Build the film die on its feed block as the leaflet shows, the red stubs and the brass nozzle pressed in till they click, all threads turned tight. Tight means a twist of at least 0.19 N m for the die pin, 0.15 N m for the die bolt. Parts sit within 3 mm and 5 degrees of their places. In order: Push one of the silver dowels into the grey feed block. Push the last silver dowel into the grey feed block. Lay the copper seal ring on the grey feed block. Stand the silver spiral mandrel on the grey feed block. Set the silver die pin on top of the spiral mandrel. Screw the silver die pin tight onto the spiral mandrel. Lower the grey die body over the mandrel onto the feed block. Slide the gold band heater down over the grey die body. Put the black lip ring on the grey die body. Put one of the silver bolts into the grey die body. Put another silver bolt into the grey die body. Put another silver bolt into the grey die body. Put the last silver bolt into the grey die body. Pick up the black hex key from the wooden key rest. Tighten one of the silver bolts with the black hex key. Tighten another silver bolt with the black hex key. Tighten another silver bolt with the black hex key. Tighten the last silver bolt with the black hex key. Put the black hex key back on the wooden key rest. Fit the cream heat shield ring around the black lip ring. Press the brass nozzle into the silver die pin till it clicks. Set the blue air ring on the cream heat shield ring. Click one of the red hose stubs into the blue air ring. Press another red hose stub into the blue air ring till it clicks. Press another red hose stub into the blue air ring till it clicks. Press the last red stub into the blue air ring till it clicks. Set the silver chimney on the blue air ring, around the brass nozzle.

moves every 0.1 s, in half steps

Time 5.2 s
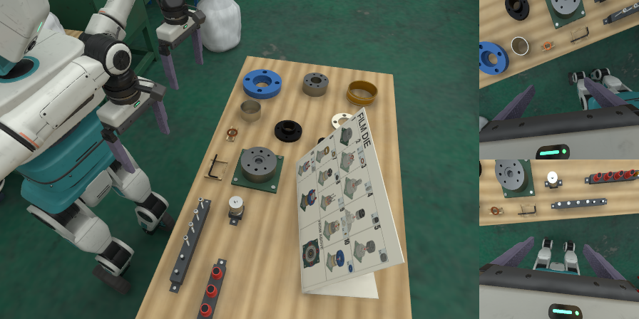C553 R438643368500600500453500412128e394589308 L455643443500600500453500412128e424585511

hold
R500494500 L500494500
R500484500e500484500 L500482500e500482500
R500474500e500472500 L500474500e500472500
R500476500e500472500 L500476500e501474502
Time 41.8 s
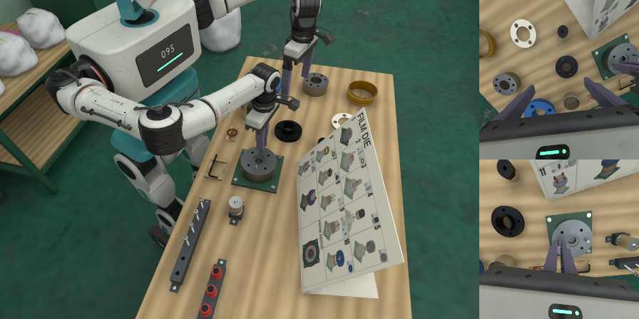C553 R512686404500600500450500414008e458610353 L541662448500600500441500419128e535607522

R499520498
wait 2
R500506500
R500496500
R500492500
L500498500
hold
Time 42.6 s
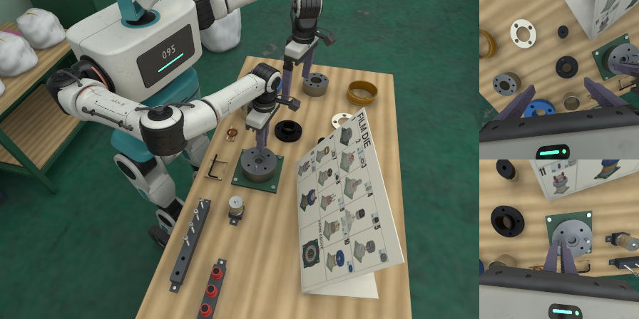C553 R512686404499600500450500414008e458610353 L542662448499600500441500419128e535607522

hold
hold
R500492500500500500518
hold
hold
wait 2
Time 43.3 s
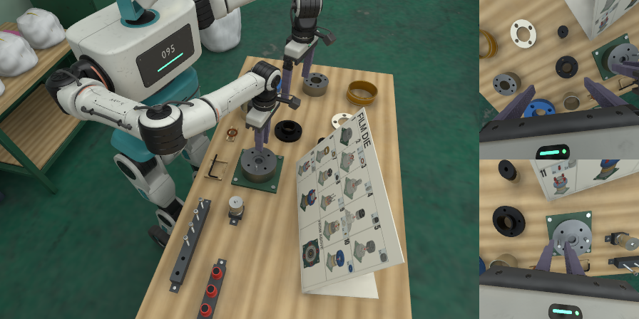C553 R512684404500600500450500414026e458609353 L542662448500600500441500419128e535607522

hold
R499492498
R498472501
R500468500500500500474
R500484500
hold
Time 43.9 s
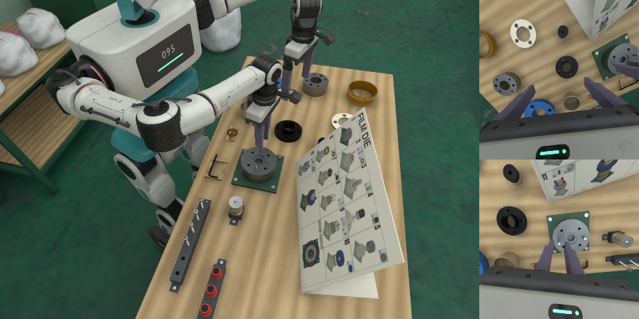C553 R512679404500600500450500414026e457607353 L542662448500600500441500419128e535607522

hold
hold
hold
R500506500
R500516500
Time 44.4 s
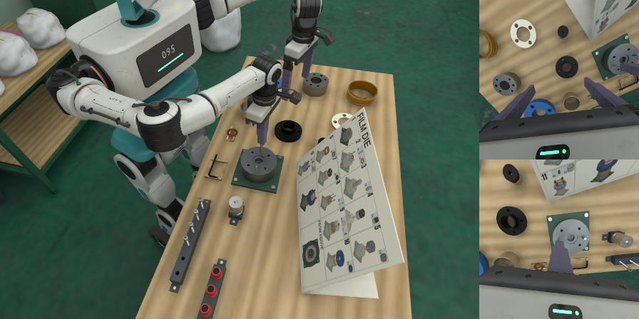C553 R512680404500600500450500414000e457607353 L542662448500600500441500419128e535607522

R498522501
R497524499
R497530499
R497540499
R497542499
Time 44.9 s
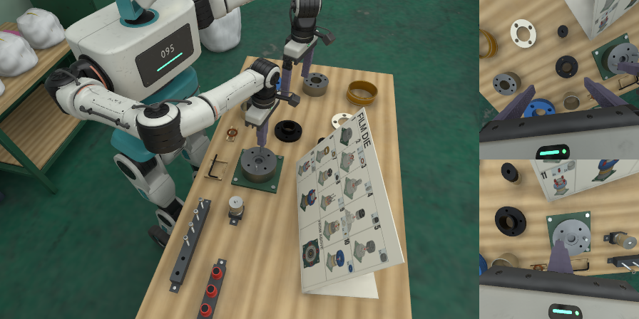C553 R512682404501600500450501414000e457609352 L541662448500600500441500419128e535607522

R497536499499500503500
hold
hold
hold
R497536499
R497544499
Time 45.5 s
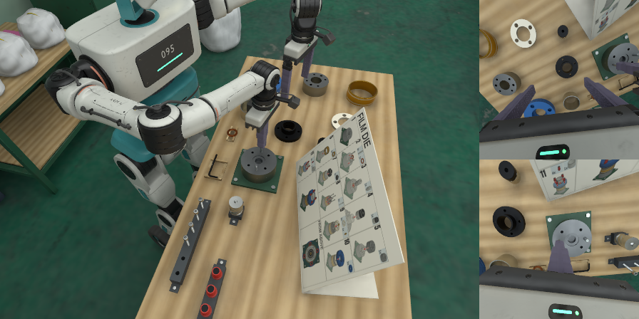C553 R512684404500600500449500414000e458610353 L541662448500600500441500419128e535607522

R497540499
R497532499
hold
hold
R497508499e496494498
R496486498
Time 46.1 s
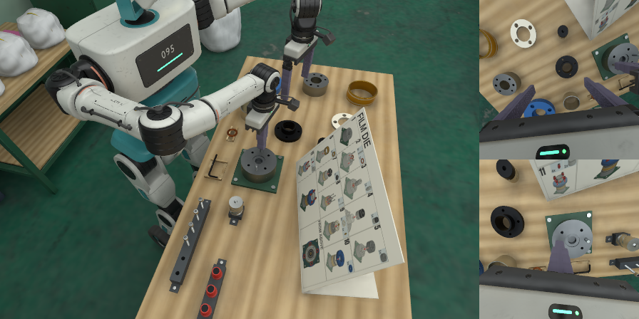C553 R512686404500600500450500414000e458610353 L542662448500600500441500419128e535607522

R496462493
R496444481 L495500499500498500460
R492460451 L474512495500492500460
R489480423 L452526489500484500460e501494495
R486494406 L430538484500476500500
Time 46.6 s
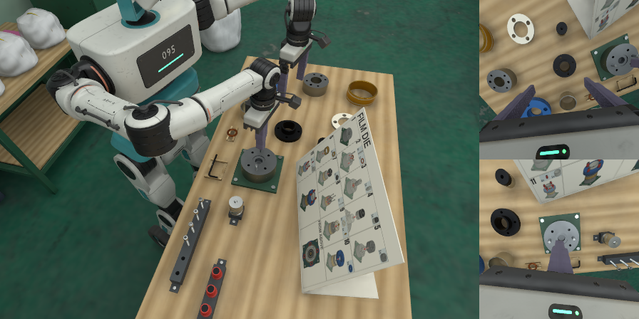C553 R510677394500600500450500414000e452605346 L537665447500600500447500415124e535607521

R483500401 L414544481500472500460
R483504401 L408548483500472500460
R484502400 L408548483500470500500
R484502400 L409548480499470503500
R484502400 L409548480499470503500
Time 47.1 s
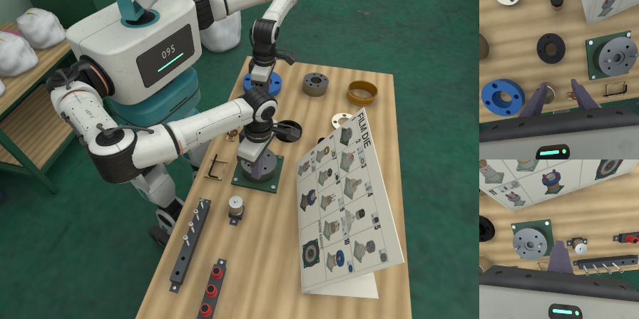C553 R506677367500600500450500414000e439606333 L512678442501600500471500404063e538608512

R484504400 L409546480498468501500
R483504398 L410546482498468501500e511508421
R482502399 L418552484501472502500
R484500403 L433556486501478502500
R487502417499500498500 L460558491498486501500
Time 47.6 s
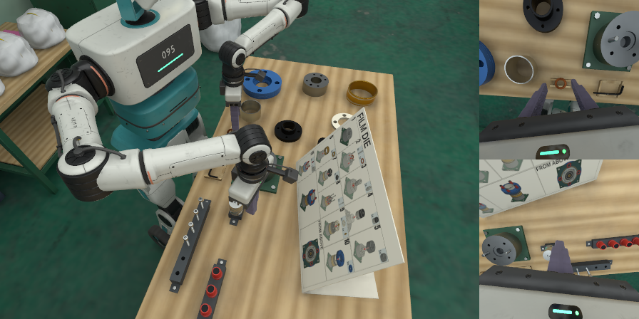C553 R501677339499600500450500414000e427609326 L490691437500600501497501400063e541613490

R490502436 L486554497
R496500465 L497532499
L500510500
R500500500
hold
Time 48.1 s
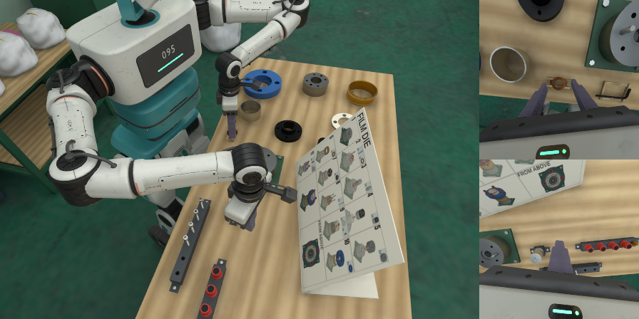C553 R500677331500600500450500414000e425609325 L488699437500600500499500400063e541618488

hold
L501518502
L498534504
L497526502
hold
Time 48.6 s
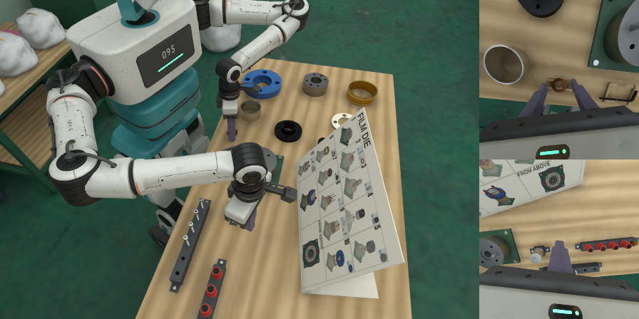C553 R500677331500600500450500414000e425609325 L488703437500600500499500400063e541621488

hold
L501500502500500500474
hold
L500500500
hold
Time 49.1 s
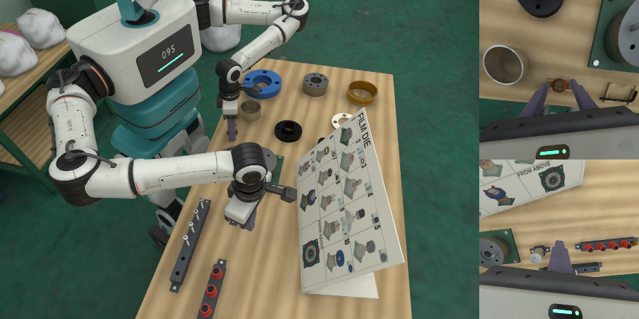C553 R500677331500600500450500414000e425609325 L488703437500600500499500400061e541621488

hold
hold
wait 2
L500478500
L502456496
L513446478500492500500
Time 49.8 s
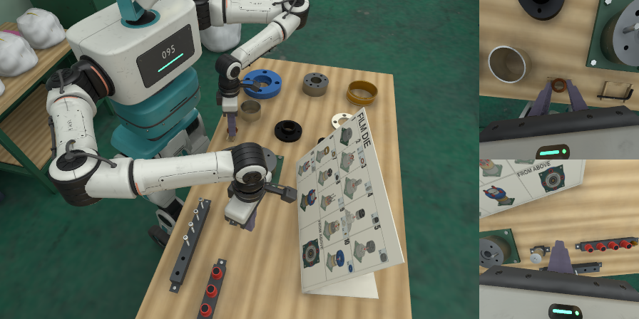C553 R500677331500600500450500414000e425609325 L488699437500600500499500400039e541618488

L521446457501484502500e497460483
L534450436500476500500
L542456422500472500500
L545462415500470500500
L547466411500468500500
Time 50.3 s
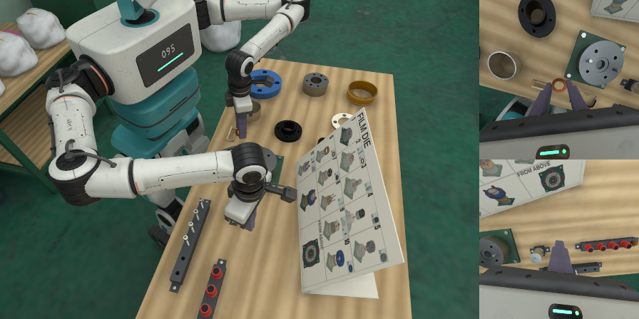C553 R500678331500600500450500414000e425609325 L497686419500600500522500402039e540610480

L548472408499468498500
L547480411499470498500
L543492416499472498500
L539506428497474499500
L524526455
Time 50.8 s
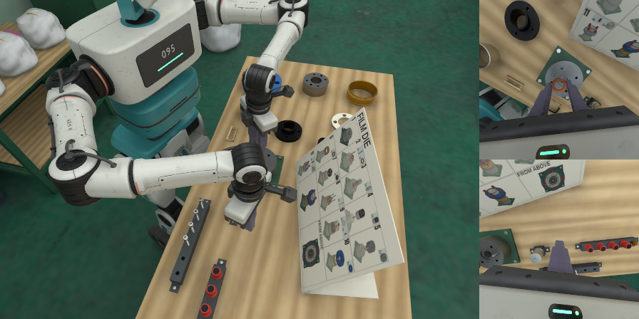C553 R500677331500600500450500414000e425609325 L509682396500600501548501412039e536610466

L510540485499496498500
L502534499
L502518499
hold
hold
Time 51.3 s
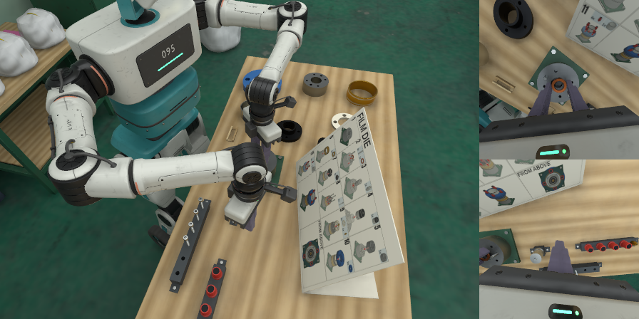C553 R500677331500600500450500414000e425609325 L510688394500600500549500413039e536613464

hold
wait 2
L497508502498500501500
L494516506
L496516505499500503500
L498512501501500502510
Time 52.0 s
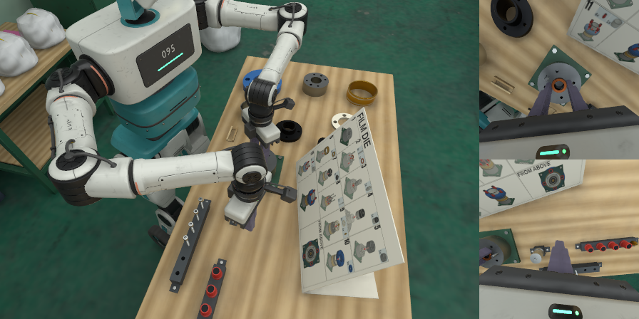C553 R500677331500600500450500414000e425609325 L510691395499600499549500413039e536614465

hold
L500502500500500500500
hold
hold
hold
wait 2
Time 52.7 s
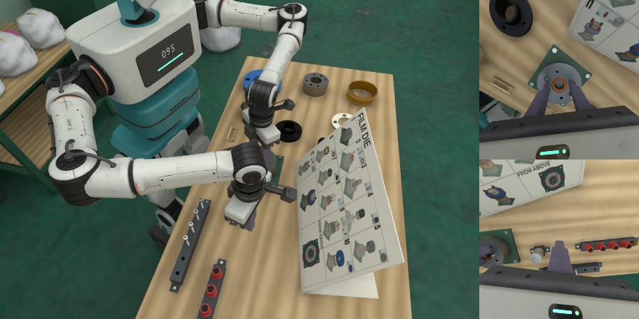C553 R500677331500600500450500414000e425609325 L509691395499600500549500413049e536615465

R492498526500508500540 L500480500
R482494552500516500540 L503458501
R473490576500522500540e489484497 L507444503e500466507
R469490588500526500540e493482500 L511444507500498500500
R468502587501526502530e498490501 L534458517500486500500
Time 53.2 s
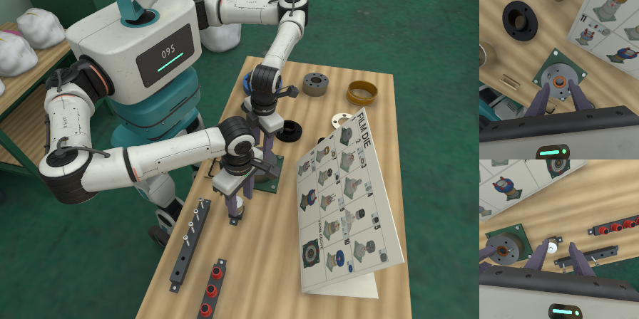C553 R494676348501600499435500424062e422606324 L512680396499600499551500414049e536609467

R474514574501522502500 L554474528500474500500
R486534546503514501500 L572490539500468500500
R494546517 L584496543500466500500
R499532503 L588500545502464499500
R500512500 L588500545502464499500
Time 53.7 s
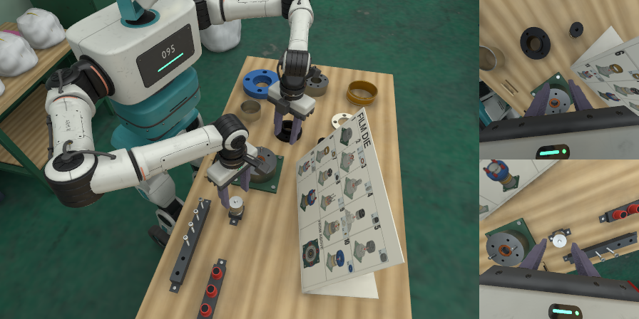C553 R491684356500600500429500430064e423609324 L533677407499600499575500434049e540608481

L586500546502466499500
L586500546502466499500
L585500545500464500500
L587500544500464500500
L588500545501466497500e499494526
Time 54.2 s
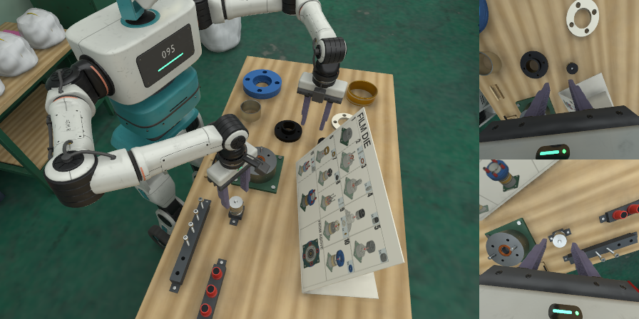C553 R491684356500600501429500430064e423609324 L556677420499600500593501462049e541609493

L582500544501466497500
L571498537500470500500
L558500531502478499500
L533500515501488497500
L509500504
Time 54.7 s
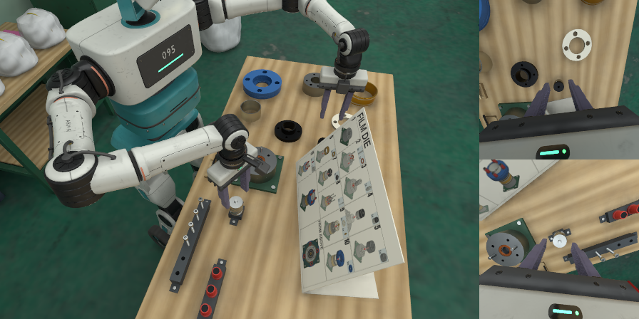C553 R491684356500600501429500430064e423609324 L571677427500600500598500482049e541609496

L500500500
L500500500500500500500
hold
R500502500
R500520500
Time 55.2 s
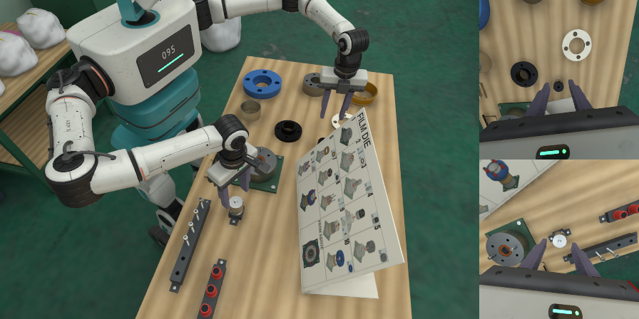C553 R491684356500600501429500430064e423609324 L571677427500600500598500482049e541609496

R501540497
R501550497
R501546497
R502528499
hold
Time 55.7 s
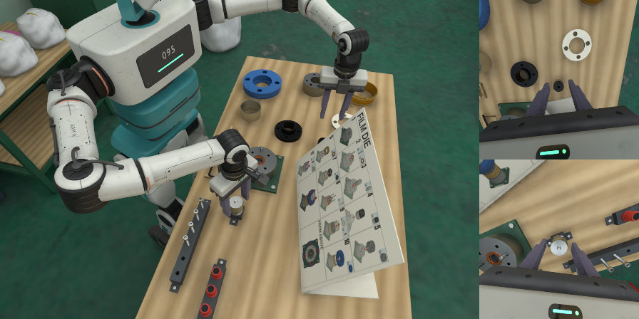C553 R491694356500600501429500430064e424614324 L571677427500600500598500482049e541609496

hold
R498500501500500500460
R500500500500500500460
R500500500500500500460
hold
R500500500500500500460
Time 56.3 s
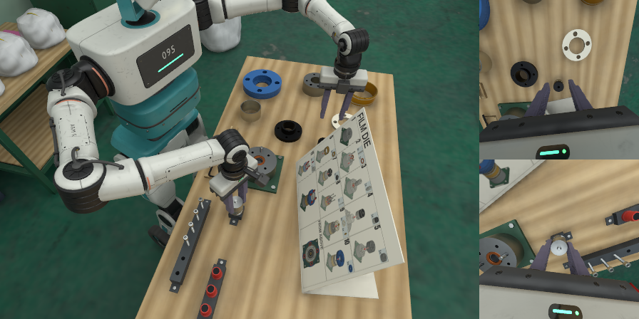C553 R491694356500600501429500430039e424614324 L571677427500600500598500482049e541609496

R500500500500500500490
R500500500500500500490
R500500500500500500490
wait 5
R500476500
R500452500e498472501
R503434505 L498500501
R506430515500498500500
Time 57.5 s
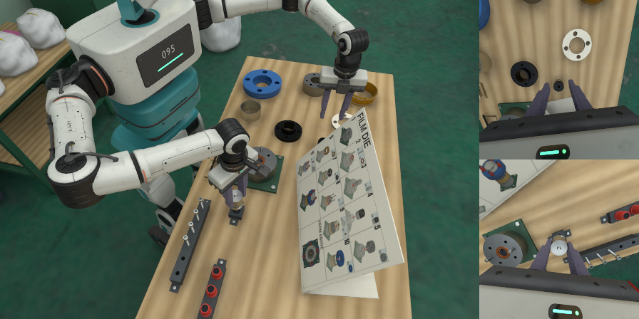C553 R491684356500600501429500430039e423610324 L571677427500600500598500482049e541609496

R518436538500492500500
R531444563500486500500
R539454584500484500500
R543460591499482498500
R545464594499482498500
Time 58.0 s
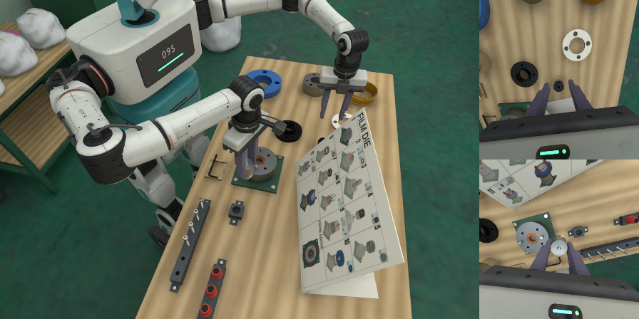C553 R500672376500600500440500420039e436604332 L571677427500600500598500482049e541609496

R545470594500482500500e565480559
R543490591502482499500e561490559
R537514581502486499500e553504554
R521534550502492499500
R508540516
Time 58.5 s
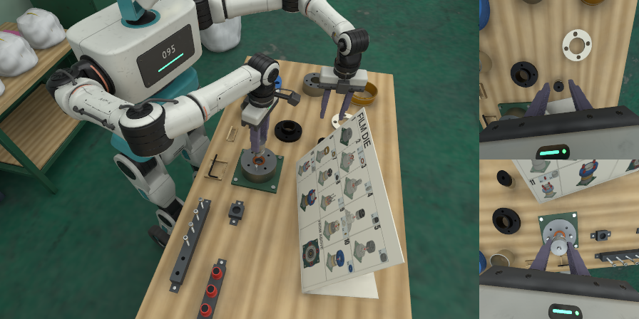C553 R509674395500600500450500414039e452603347 L571677428500600500598500482049e541609496

R500530500
R499516498500500500500
R500504500
R500500500
hold
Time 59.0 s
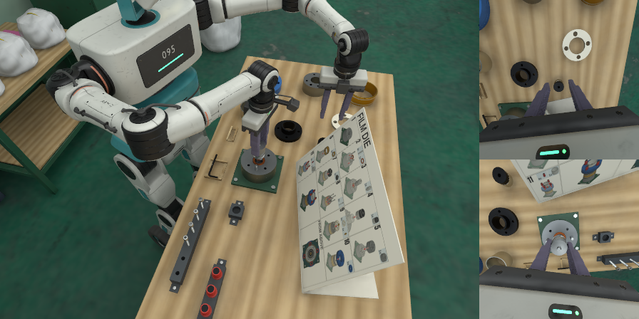C553 R509678395500600500450500414039e452606346 L571677427500600500598500482049e541609496

hold
hold
hold
R501506497
R502516496
R502516496
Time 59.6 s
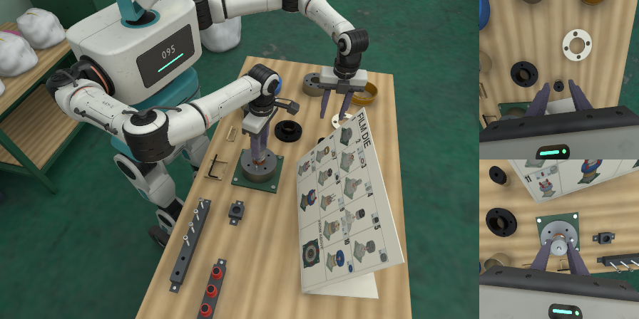C553 R509680395500600500450500414039e452607346 L571677427500600500598500482049e541609496

R503508498
R501502502
R499500503
R498500504
R496500500
